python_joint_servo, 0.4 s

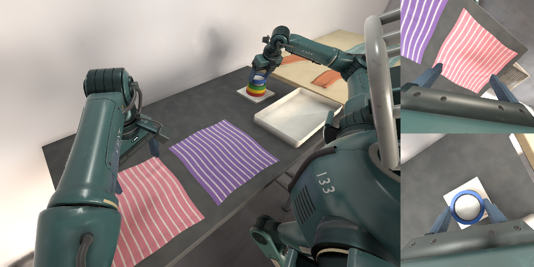R joints 126 85 -109 102 -101 93 51, 431 -517 88, 29 -22 -93, -60 -80 1, 72. L joints 122 36 -103 88 -65 98 -130, 476 181 158, 0 0 -100, 0 100 0, 110. Torso joints 245. Base. Camera 195 358 540, 39 -63 -68, -85 -53 0
right.servo_j([2.196, 1.490, -1.907, 1.778, -1.761, 1.616, 0.884])
right.gripper.move(0.072)
left.servo_j([2.135, 0.636, -1.795, 1.534, -1.126, 1.709, -2.262])
left.gripper.move(0.110)
torso.move(0.245)
base.move(0.000, 0.000, 0.000)

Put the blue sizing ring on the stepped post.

right.servo_j([2.171, 1.502, -1.917, 1.788, -1.773, 1.583, 0.890])
right.gripper.move(0.062)
left.servo_j([2.135, 0.635, -1.795, 1.532, -1.127, 1.709, -2.263])
